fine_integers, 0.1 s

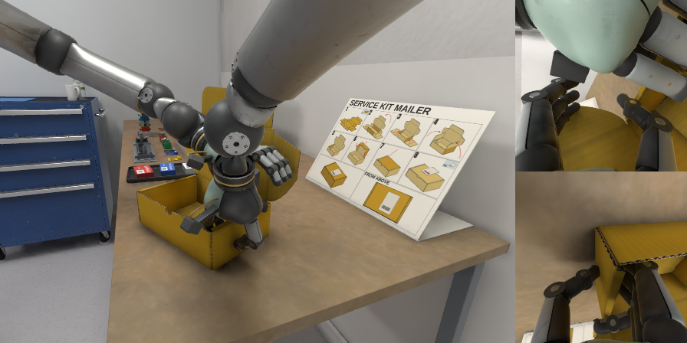R 461 -170 35, 26 26 -93, -13 96 24, 2, tips 0 -9 140, 23 12 145, 0 11 145, -23 10 145. L 527 -192 118, 17 -87 -47, -9 46 -88, 56, tips 0 33 144, 23 -40 147, 0 -41 147, -23 -40 147. Base. Camera 148 -485 310, 73 62 -31, 65 -76 3
46097,-16975,3548,-1358,28323,3671,228,0,-901,13950,2303,1212,14527,0,1098,14536,-2303,992,14495,52651,-19225,11754,-2517,25972,-15613,5649,0,3323,14367,2303,-4033,14670,0,-4096,14687,-2303,-4015,14665,0,0,0

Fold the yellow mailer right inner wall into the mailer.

45921,-16761,2620,-1384,28448,3693,39,0,847,13109,2303,-37,13988,0,-232,14011,-2303,-237,13985,52837,-19227,10074,-2496,25930,-15693,7355,0,5123,14467,2303,-4078,14703,0,-4122,14696,-2303,-3999,14668,5,-1,-2
